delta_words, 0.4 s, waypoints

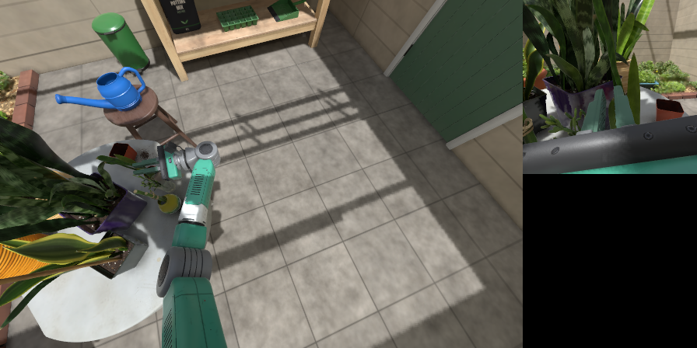R -396 516 219, -96 -7 -26, -24 -21 95, 13. Camera 1221, 0 93 36, 100 0 0

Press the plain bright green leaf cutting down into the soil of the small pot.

R up 3 cw 1
